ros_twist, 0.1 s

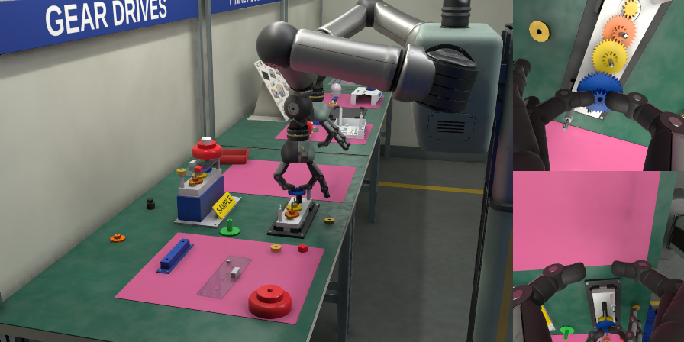R 426 -251 135, 0 0 -100, -100 0 0, 24, tips 0 -22 129, 23 102 129, 0 20 130, -23 103 129. L 425 -17 75, -1 5 -100, 95 31 1, 9, tips 0 16 129, 23 -78 145, 0 -11 130, -23 -77 145. Base. Camera 115 1469 642, 26 -91 -32, -96 -27 -1

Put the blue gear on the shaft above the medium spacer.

right_twist: {linear: {x: 0.000, y: 0.000, z: 0.000}, angular: {x: 0.00, y: 0.00, z: 0.00}}
right_gripper: {position: 0.024}
right_thumb: {thumb_x: 0.000, thumb_y: 0.000, thumb_z: 0.000}
right_index: {index_x: 0.000, index_y: 0.000, index_z: 0.000}
right_middle: {middle_x: 0.000, middle_y: 0.000, middle_z: 0.000}
right_ring: {ring_x: 0.000, ring_y: 0.000, ring_z: 0.000}
left_twist: {linear: {x: 0.000, y: -0.001, z: -0.017}, angular: {x: 0.00, y: 0.00, z: 0.00}}
left_gripper: {position: 0.000}
left_thumb: {thumb_x: 0.000, thumb_y: 0.000, thumb_z: 0.000}
left_index: {index_x: 0.000, index_y: 0.000, index_z: 0.000}
left_middle: {middle_x: 0.000, middle_y: 0.000, middle_z: 0.000}
left_ring: {ring_x: 0.000, ring_y: 0.000, ring_z: 0.000}
cmd_vel: {linear: {x: 0.000, y: 0.000}, angular: {z: 0.00}}
